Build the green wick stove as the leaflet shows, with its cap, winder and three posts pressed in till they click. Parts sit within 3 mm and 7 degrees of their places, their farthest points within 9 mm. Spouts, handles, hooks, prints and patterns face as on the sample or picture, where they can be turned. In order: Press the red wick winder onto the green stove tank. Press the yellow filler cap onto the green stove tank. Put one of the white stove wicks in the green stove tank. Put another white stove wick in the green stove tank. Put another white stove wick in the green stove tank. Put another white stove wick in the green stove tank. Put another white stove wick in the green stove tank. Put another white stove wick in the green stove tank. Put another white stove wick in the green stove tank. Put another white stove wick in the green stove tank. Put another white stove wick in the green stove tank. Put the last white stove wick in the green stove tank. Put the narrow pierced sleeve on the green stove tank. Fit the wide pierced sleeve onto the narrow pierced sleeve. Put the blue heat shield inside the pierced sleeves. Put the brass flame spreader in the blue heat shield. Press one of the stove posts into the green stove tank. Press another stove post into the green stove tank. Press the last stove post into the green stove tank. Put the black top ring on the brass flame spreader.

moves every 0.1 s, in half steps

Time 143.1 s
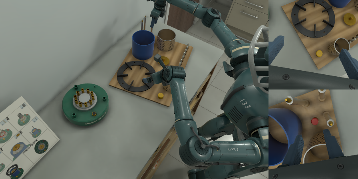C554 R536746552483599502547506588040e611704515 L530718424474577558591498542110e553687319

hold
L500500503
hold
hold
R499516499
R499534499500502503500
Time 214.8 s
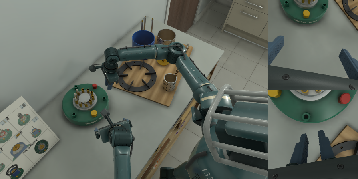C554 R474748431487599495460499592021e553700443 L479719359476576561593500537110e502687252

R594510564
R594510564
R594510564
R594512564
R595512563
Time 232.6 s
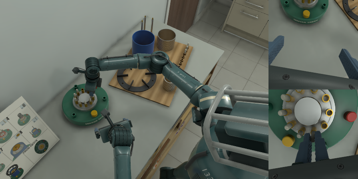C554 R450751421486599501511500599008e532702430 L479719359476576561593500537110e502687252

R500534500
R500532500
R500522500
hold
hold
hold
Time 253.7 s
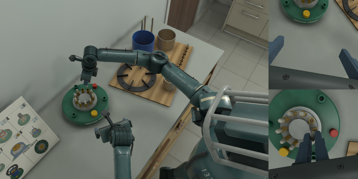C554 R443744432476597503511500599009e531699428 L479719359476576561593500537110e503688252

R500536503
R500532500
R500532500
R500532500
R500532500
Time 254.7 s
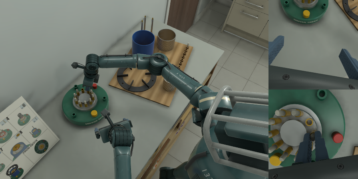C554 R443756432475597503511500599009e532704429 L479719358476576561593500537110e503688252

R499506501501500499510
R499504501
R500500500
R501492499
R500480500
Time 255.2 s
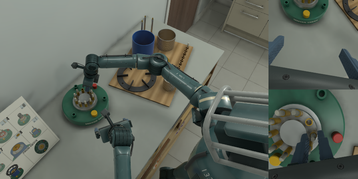C554 R443755432476597503511499599019e531704429 L479719359476576561593500537110e503688252

R501468501
R510454507
R526450517500502500503
R550458535500514500500
R573472552500524500500
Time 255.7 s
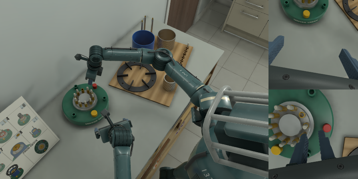C554 R448745436476597504514499599022e536700433 L479719359476576561593500537110e503688252

R590484563500530500500e590496557
R595490566500530503500e598498554
R598494566500530503500
R600496567500530500500
R600494567500530500500
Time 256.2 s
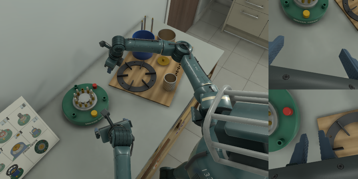C554 R476742455476596512543500590022e561701446 L479719359476576561593500537110e502687252

R598494566500528500500
R598494566501528501500
R597496567501530501500
R598498569501530501500
R598500569500528500500
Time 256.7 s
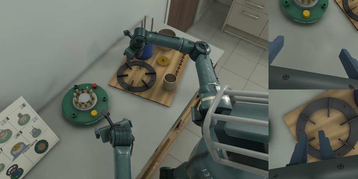C554 R499741471478596518563500577022e584704450 L479719359476576561593500537110e502687252

R598502566500528500500
R600504567501530501500e568520491
R600506567501530501500e565524488
R600508567501530501500
R598508566503528500500
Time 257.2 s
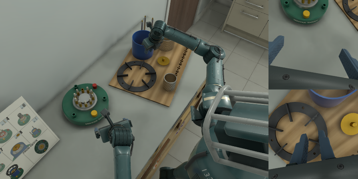C554 R525742488482595524582501558022e602709448 L479718359476576561593500537110e503687252

R600510567503528500500
R598512569501530499500
R598514569503530500500
R598516566503530500500e532512487
R599518564501530501500e530512487
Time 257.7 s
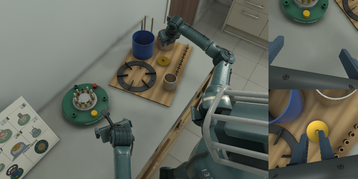C554 R554746507490595530595500532022e614711444 L479719359476576561593500537110e502687252

R598518566501528501500e523510489
R600518567503528500500
R598520566503530500500
R598522566503532500500
R595526566503534500500
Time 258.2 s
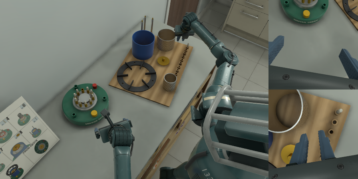C554 R580751525498594533600500505022e618712442 L479719359476576561593500537110e502687252

R590534560503534500500
R577546550503524500500
R558552541503514500500
R534550525
R516540513
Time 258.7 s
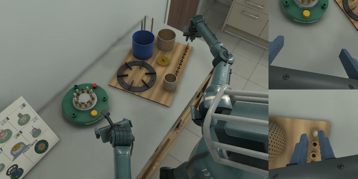C554 R596763535503594534599500489022e614713444 L479719359476576561593500537110e502687252

R503522503
hold
hold
hold
R501514501
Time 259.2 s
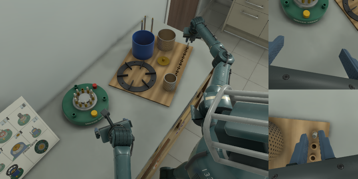C554 R596765535503594534599500489022e614714444 L479719359476576561593500537110e502687252

R501530501501500499500
R500534500
R500528500500500500478
R500516500
hold
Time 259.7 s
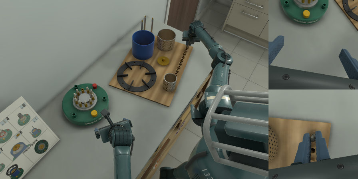C554 R596772536504594534599500489009e613716444 L479719359476576561593500537110e502687252

hold
R500498500
R500486500
R499472499
R489458492
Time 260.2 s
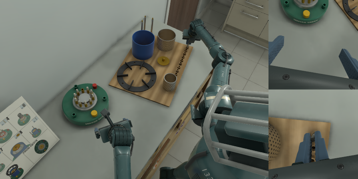C554 R596768535504594534599500489008e614715444 L479719359476576561593500537110e502687252

R474454483500498500500e514498494
R452460469500486500500e520504491
R433470459500474500500e523504489
R416478448499468499500
R408484443499468499500
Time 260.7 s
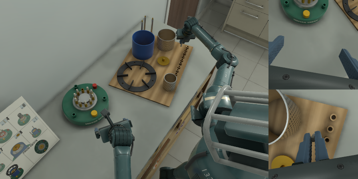C554 R579759525498594535600499508008e619715442 L479719359476576561593500537110e503688252

R402486440500468500500
R403486439499468501500
R405486440499468501500
R405486440499468501500
R403486439500468500500e479500510
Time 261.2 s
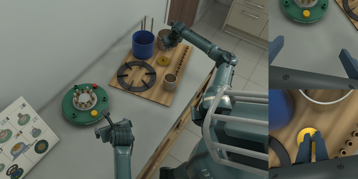C554 R554756510488594533593500536008e618714442 L479719359476576561593500537110e503687252

R403486439500468500500e475498512
R403486439499468501500e465496516
R405486440499468501500
R405486440500470500500
R405484440500470500500
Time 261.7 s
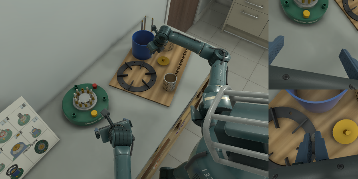C554 R529752493479594528580500560008e609712446 L479719359476576561593500537110e503688252

R403484439500468500500
R403486439500468500500
R405486437499468501500
R406486438499468501500
R406486438500468500500
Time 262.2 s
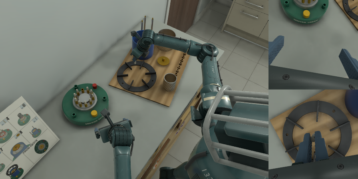C554 R504748477472594520559500581008e594707450 L479719359476576561593500537110e503688252

R405486440500470500500
R405484440500470500500
R406484438500468500500
R405486437500468500500e421476489
R405486437499470501500
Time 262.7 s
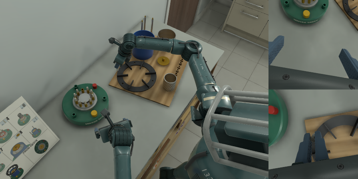C554 R479744461468594512534500594008e573702449 L479719359475576561593500537110e503687252

R406484438500470503500
R406486438501468501500
R406484438500468500500
R406484438500468500500
R406486438499468501500e411482451
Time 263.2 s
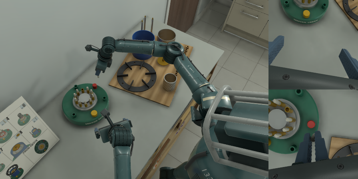C554 R454740444466594502505500600008e550698442 L479719359476576561593500537110e503687252

R410490440500468503500
R419494445501470501500
R430504454501474501500
R452514469
R472520483500496500500
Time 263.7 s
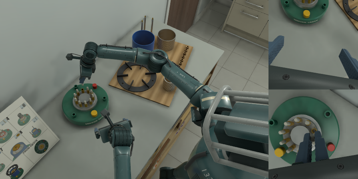C554 R437741432466594495485500599008e530696427 L479719359476576561593500537110e503687252

R489514494
hold
hold
hold
R499516501
R497532500
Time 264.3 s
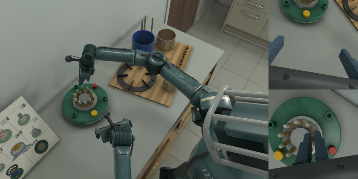C554 R436743432466594495485500599008e529698426 L479719359476576561593500537110e503687252

R499538499
R499534499501500501500
R500532500
R501532501
R501532501
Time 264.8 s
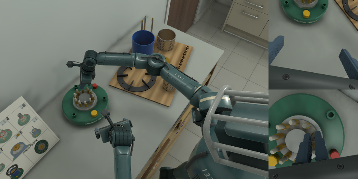C554 R435752432466594495485499599008e529702427 L479719359476576561593500537110e503687252

R500532500
R500522500
R500512500
hold
hold
R500504500500500497510
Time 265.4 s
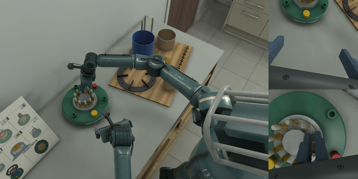C554 R435756432465594495485499599008e529704427 L479719359476576561593500537110e502687252

R500502500
R500500500500500500500
R500494500
R500482500
R501468501e500480500
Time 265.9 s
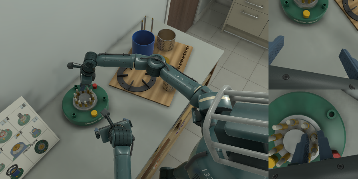C554 R435754432466594495485499599018e529703427 L479719359476576561593500537110e503687252

R510458501e509474508
R524454504500500500540
R557464511500500497540
R588480516500500497540
R608494519500500497540
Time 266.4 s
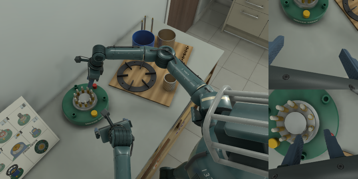C554 R449745435467594496485499599046e540698436 L479719359476576561593500537110e502688252

R613502519500500497540
R613506519499500496539
R613508519
R613506519500498497500
R613506519500498497500
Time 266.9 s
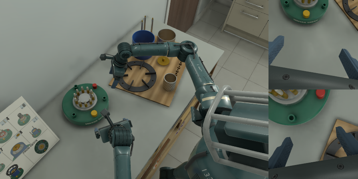C554 R478746440469595496485499599090e567702448 L479719359476576561593500537110e503688252

R613508519500500494500
R615508520
R615508520
R616508519500498497500e607528491 Le500500500
R613508519500498494500e600532484
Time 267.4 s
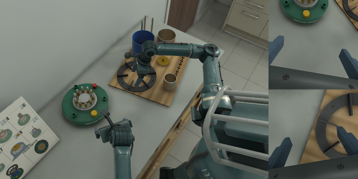C554 R508748445471596496484499599090e596707450 L479719359476576561593500537110e502688252

R610506519e597534475
R613506519499500496500e600530467
R613506519e593528460
R612508520500500497500e592526453
R610510519501500496500e586524447
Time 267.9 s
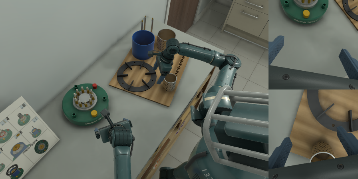C554 R538750450473596496484500599090e622716440 L479719359476576561593500537110e503688252

R605514519501500496500e577522444
R595522518
R565526514500500497500
R535526507
R513516501
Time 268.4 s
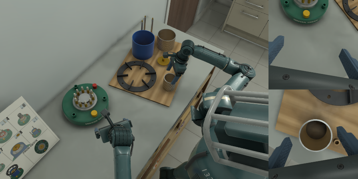C554 R556756453476597496484500599090e637719428 L479719359476576561593500537110e503687252

R503506500
hold
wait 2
R497518503
R497536506
R499542504501502499500
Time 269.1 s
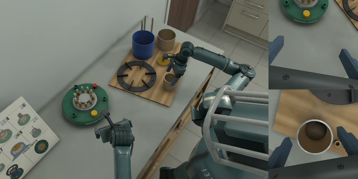C554 R556760454476597496484500599090e637719428 L479719359476576561593500537110e502687252

R499534501501502499460e500510497
R500520500500500500460
R500510500500500500460
R500504500500500500460
R500504500500500500490
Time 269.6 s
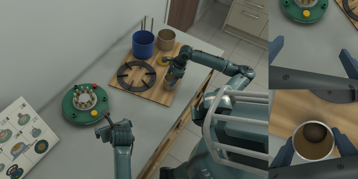C554 R555765454476597497485499599071e638721427 L479719359476576561593500537110e502687252

R500502500500500500490
R500500500500500500490
R497488500
R491474497
R467456490
R439446482
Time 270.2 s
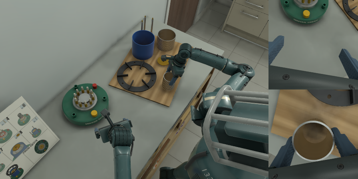C554 R553760453476597497485500599071e635719430 L479719359476576561593500537110e502687252

R416446477e433482557
R408452474e421486557
R404456472
R402456474
R401460472
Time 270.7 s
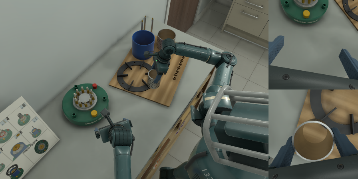C554 R529747446476597497485500599071e614713444 L479719359475576561593500537110e503687252

R401460472
R401464472
R401466472
R399468471
R398470470
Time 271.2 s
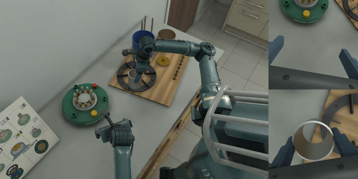C554 R505738440476597497485500599071e587705450 L479719359476576561593500537110e503687252

R397474471
R395478473e397468485
R395480473
R397482471
R397488471
